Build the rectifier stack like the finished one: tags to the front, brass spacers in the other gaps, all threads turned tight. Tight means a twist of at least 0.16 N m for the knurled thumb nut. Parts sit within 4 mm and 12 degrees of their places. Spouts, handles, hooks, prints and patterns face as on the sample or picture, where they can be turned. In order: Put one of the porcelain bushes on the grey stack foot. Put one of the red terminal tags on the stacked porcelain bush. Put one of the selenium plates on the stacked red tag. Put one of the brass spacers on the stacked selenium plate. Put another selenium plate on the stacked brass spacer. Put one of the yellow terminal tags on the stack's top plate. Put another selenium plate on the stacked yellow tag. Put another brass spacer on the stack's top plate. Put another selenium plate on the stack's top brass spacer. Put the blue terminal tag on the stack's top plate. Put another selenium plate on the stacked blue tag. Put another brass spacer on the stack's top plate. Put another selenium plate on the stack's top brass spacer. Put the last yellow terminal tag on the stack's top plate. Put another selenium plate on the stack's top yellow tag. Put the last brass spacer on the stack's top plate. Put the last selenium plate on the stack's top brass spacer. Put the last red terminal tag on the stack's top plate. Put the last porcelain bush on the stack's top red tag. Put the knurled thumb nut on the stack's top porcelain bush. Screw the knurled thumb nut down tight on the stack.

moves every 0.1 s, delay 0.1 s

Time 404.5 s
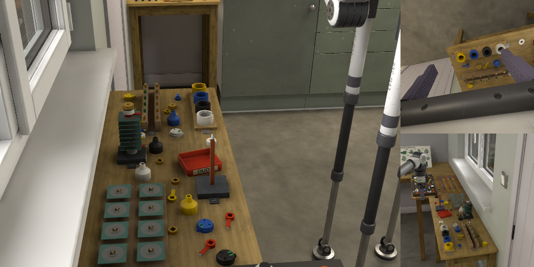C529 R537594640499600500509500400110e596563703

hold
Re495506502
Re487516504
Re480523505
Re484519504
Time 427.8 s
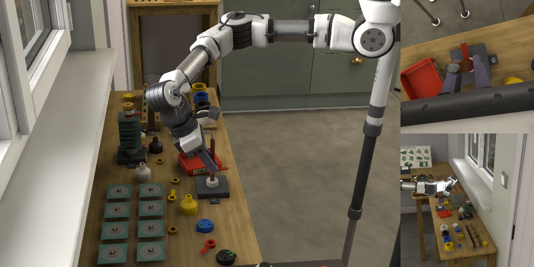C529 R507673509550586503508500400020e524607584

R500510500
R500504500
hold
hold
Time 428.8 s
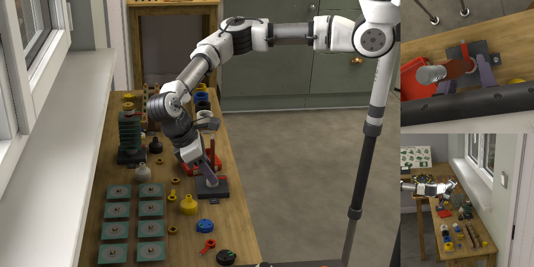C529 R507679509550587504508500400032e524610583

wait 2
R495496499
R489492499500501500500
R481486498500502500500
R476483498500504500500
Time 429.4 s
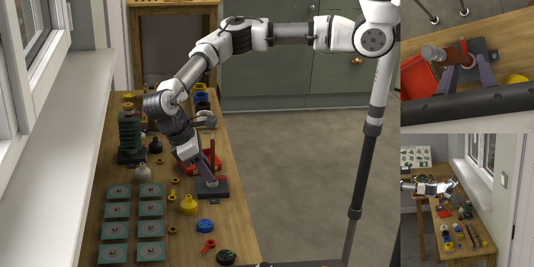C529 R505677509550587503507500400032e524609582

R477485497500509500500
R482491497500514500500
R488497498501518500500e502496507
R492500498501519500504
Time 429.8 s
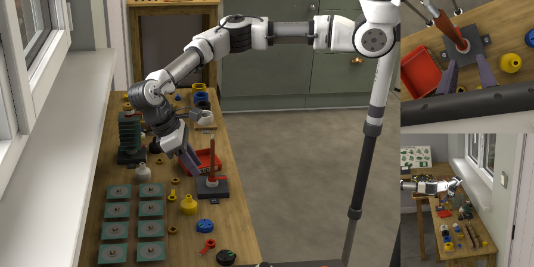C529 R496672507550586496493500400032e524607579

R494501498500520500500
R494502497500520501500
R493501497500521501500
R494501497500520500500
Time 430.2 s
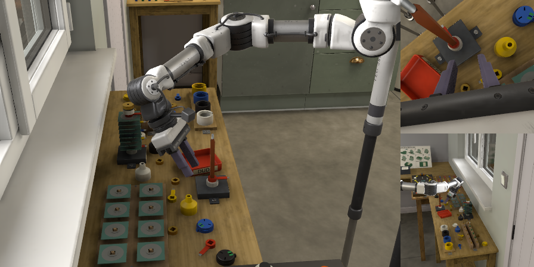C529 R494672507547587483466500406036e525607584

R494501498500520500500
R493501497500520500505
R493501498500521500500
R493501498499521500500
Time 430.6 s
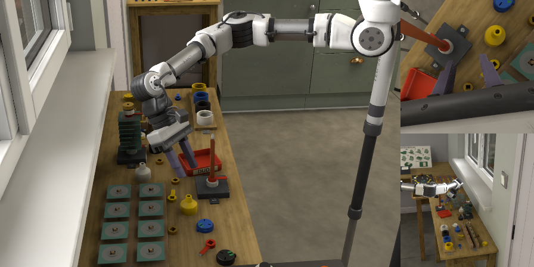C529 R491672506540587471441500419041e526608590

R493501498500520500500
R493501497500520500500
R493502497500520500500
R493502499500520500504
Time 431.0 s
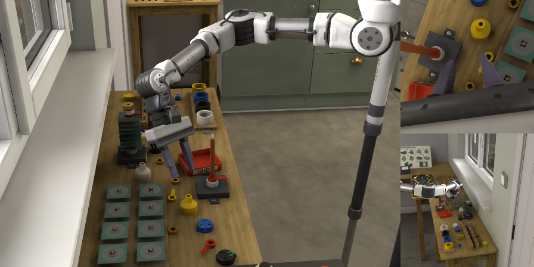C529 R488673505531587460420500439041e528608596

R492501499500520501500
R492501499500520501500e504491511
R493501498500521500500
R493501498500521500500
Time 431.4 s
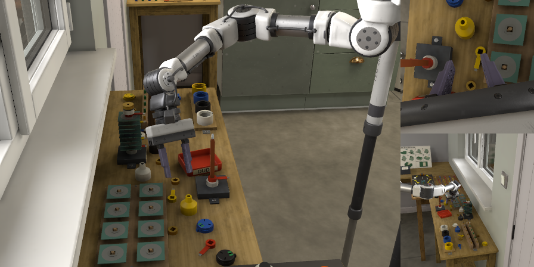C529 R485673504518587454407500464045e530606601

R492501499500520500500
R492501499500520500505
R492502499500520500500
R492501499500520500500
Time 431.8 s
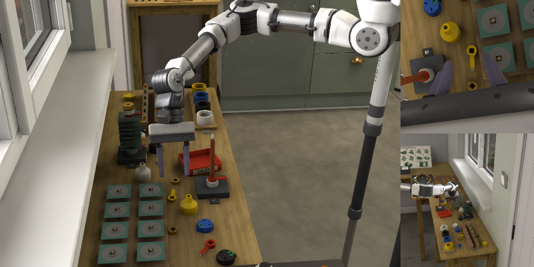C529 R482674504504587450400500492050e532602604

R493501499500520500500
R493501499500521500500
R493502499500521500500
R492501499500520500504
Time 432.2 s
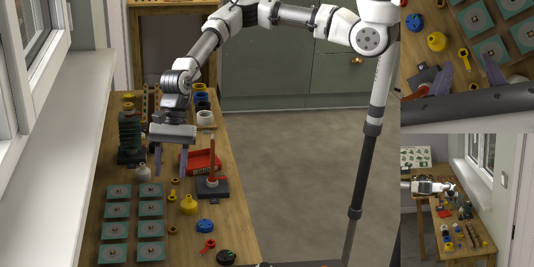C529 R479674503490587451402500520050e532596604

R492501500500520500500
R492501500500520500500
R493501500501521500500
R493501500501521500500
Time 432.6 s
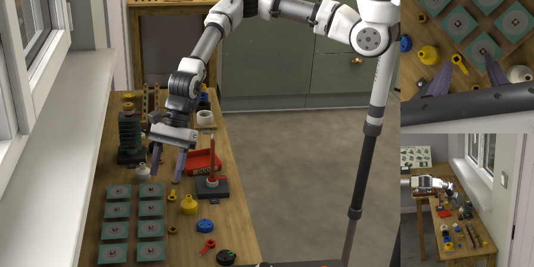C529 R476675503477586455411500546054e532588601

R493501500500521500500
R493502500500520500505
R492501500500520500500
R492501501500521500500
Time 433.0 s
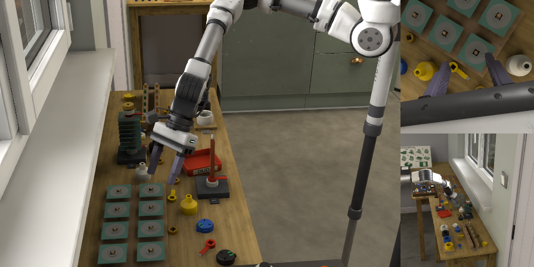C529 R473675503466587464427500569059e531580595

R493501501500521500500
R493501500500521500506
R493501500501521500500
R493501500501521500500
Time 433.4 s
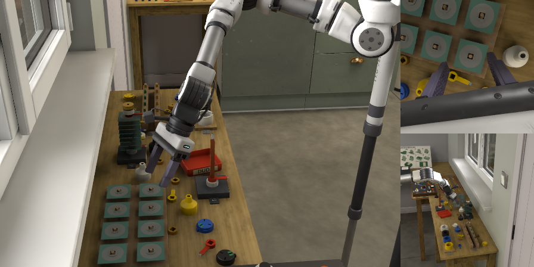C529 R470676503457587475450500587065e529579590

R494501500500520501500
R494502501500520501500
R494501501500519500500
R494501500500517500500
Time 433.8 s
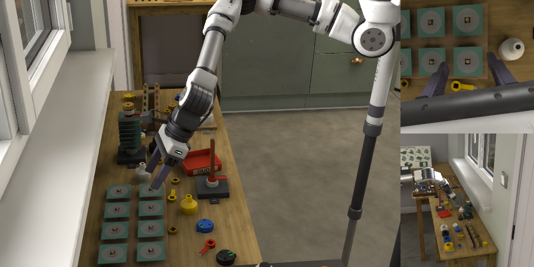C529 R468676503451586488476500597065e527581584

R496501500500513500500
R498501500500508500500
R499500500500504500500
hold
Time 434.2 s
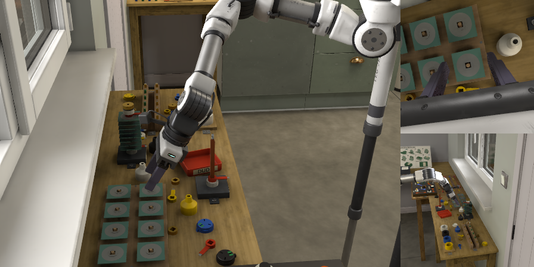C529 R466676503450587496492500600065e526583580

hold
R500504500
R500508499
R500513499e498505494
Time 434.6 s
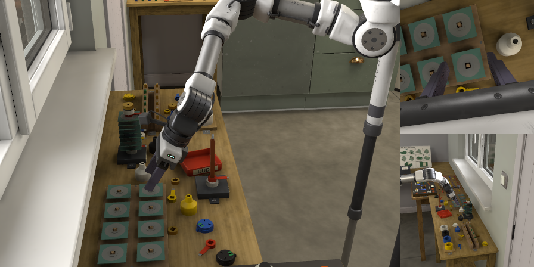C529 R466677503450587496492500600065e525583580

R500515499e497508493
R501514499
R501510499500501500500
R500504500
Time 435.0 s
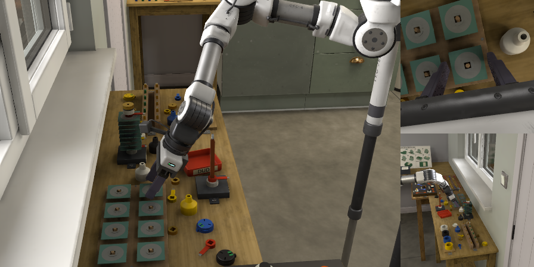C529 R466683503450587496492500600065e525586578

hold
hold
R500500500500500500484
hold
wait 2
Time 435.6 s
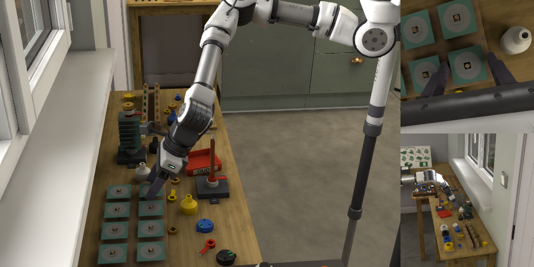C529 R466683503450586497493500600065e524587578

hold
hold
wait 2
R500497500500500500490
R501493500
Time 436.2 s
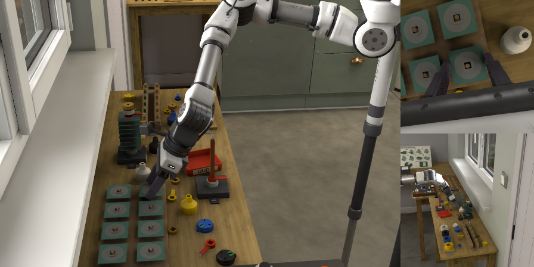C529 R466683503450586497493500600057e524587578

R504483501
R509474502
R518464503
R527458503e510478520
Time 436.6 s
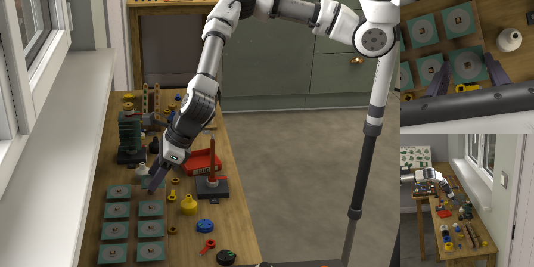C529 R469676503450586496493500600057e526583579

R533455505e511485528
R535455506e511491530
R536455506500499499500e510497527
R537456505e509501525
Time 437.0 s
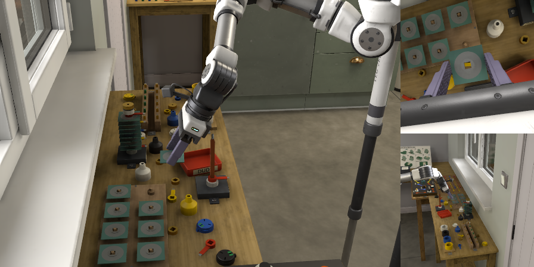C529 R482658505450586496493500600057e530576589

R537461506e508502522
R536469506e508495515
R533482506
R530494505
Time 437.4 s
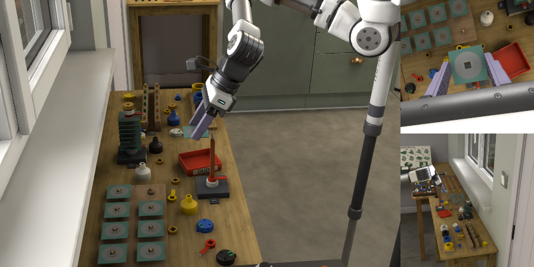C529 R497643507450587496492500600057e534575598

R522501503
R514503502
hold
R502501500
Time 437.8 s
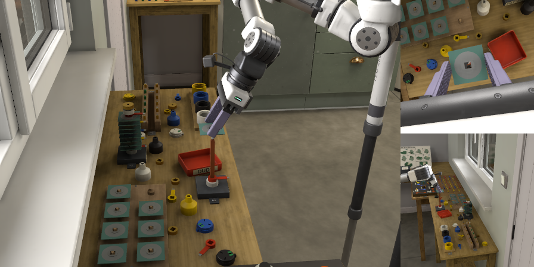C529 R505644509450587496492500600057e535573600

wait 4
R500500499
hold
hold
hold
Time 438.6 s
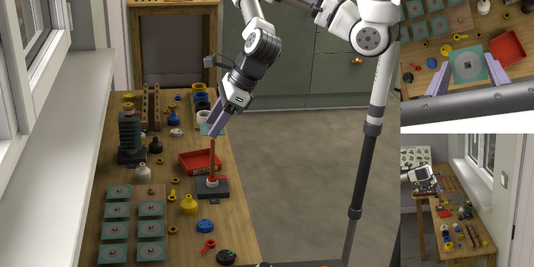C529 R505644508450587496492500600057e535573600

R500501500
R501503500
R501507500500499500500
R501510500
R500513500
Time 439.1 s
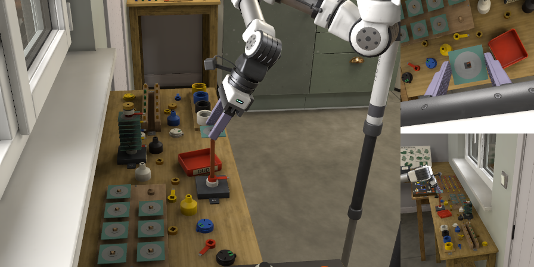C529 R505645508450587496491500600057e535573599

R500516500
R500520500
R500525500
R500531500500499500500
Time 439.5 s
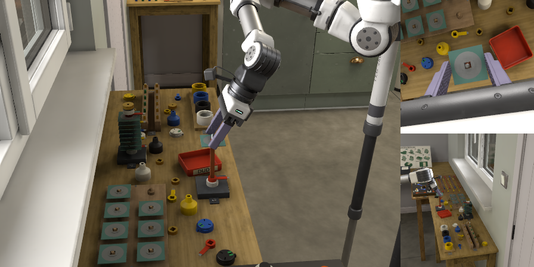C529 R505652508451587496491500600057e533577599

R500536500
R500538500
R501539500
R501535500
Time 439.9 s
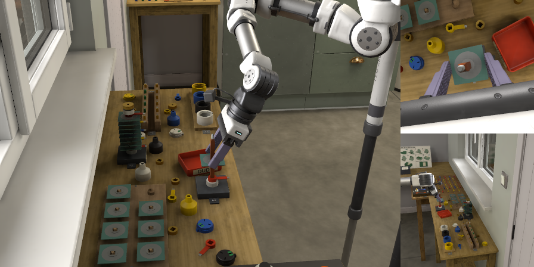C529 R505667508451587495491500600057e530585597

R500529500e496515495
R500518500
R500510500
hold
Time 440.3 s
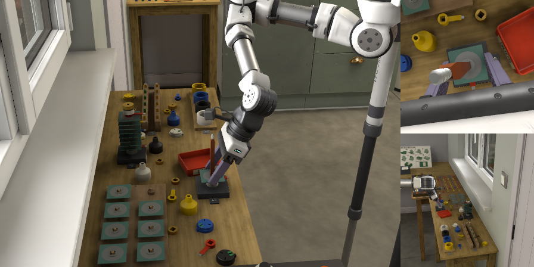C529 R505677508450587495491500600057e529592595

hold
R500501500500500500511
hold
hold
hold
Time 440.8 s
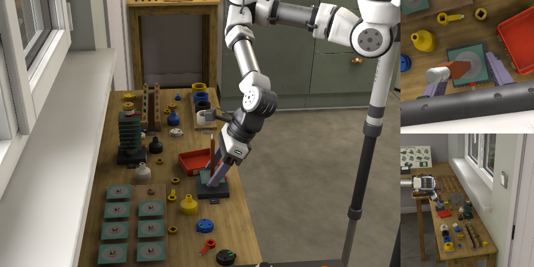C529 R505678508450587495491500600068e528592595

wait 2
R502493500500499500500
R504484500500497500500
R508470501500494500500
R512459501500492500500
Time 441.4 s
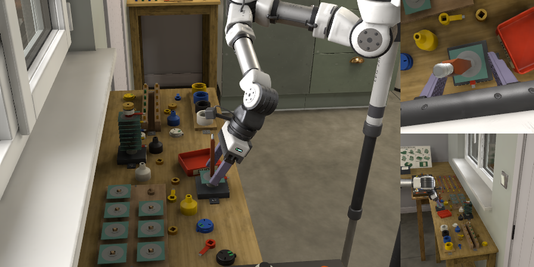C529 R506675508450587494489500599068e529591596

R514449501500490500500
R514446501500489500496e518463518
R509449504500488500500e520472523
R501457508500488500485e519492530
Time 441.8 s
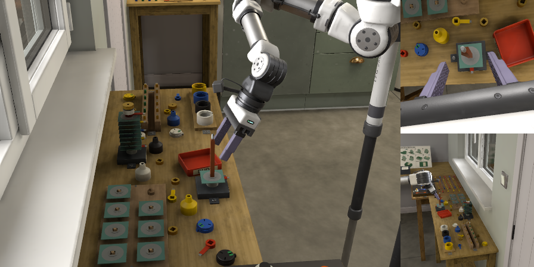C529 R511656509451587488476500597068e535578602

R486472517500489500500e520507536
R471486524500489500475
R460497529500489500500
R457504529500488500493
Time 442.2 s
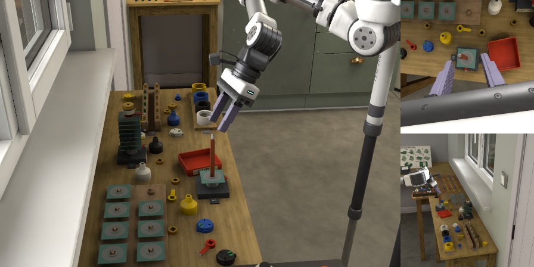C529 R507643515454587481461500592041e543577615

R461513522500489500500
R467523513500489500500
R476534500500490500500
R483541492500490500500
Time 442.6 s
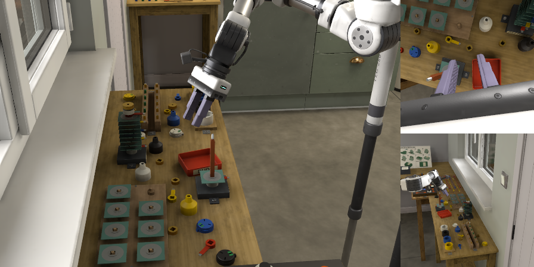C529 R491648524458587474447500585034e548583623

R487546487500490500500
R488546486500490500500
R489544487500491500500
R490540488499492501500
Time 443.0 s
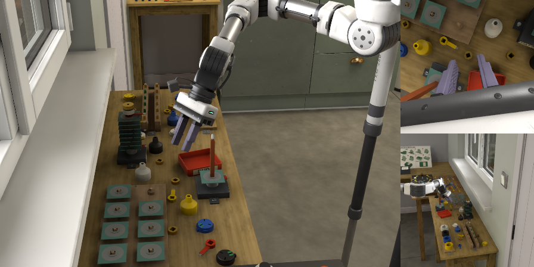C529 R485665520462587468436500577034e543595620

R492530491499494501500
R495519494500496500500
R498508497500498500500
hold
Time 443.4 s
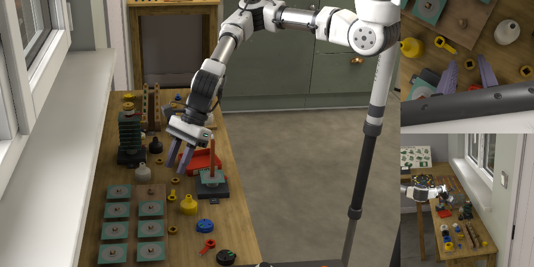C529 R481678516465587464429500571034e539603616

hold
hold
R499503500
R499508501
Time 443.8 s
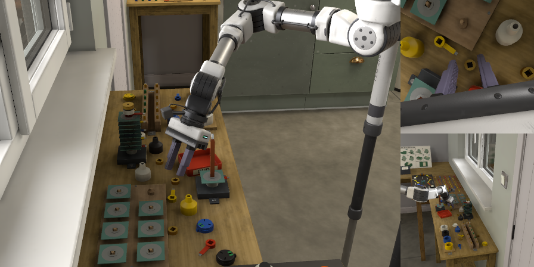C529 R481679516465587464429500570034e539604616

R500513501
R500516501
R500513500
R500509500
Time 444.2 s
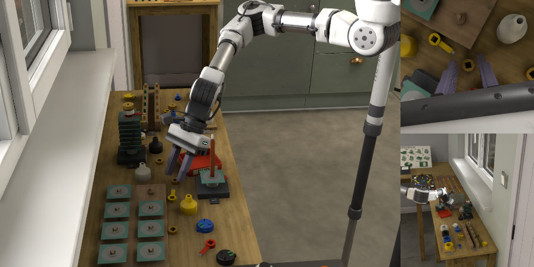C529 R481684516465587464429500570034e539607616

R500505500
hold
hold
R500499500500501500479
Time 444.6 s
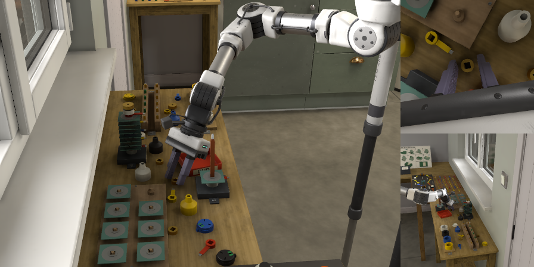C529 R481686516465587464429500570034e539608615

hold
hold
hold
hold
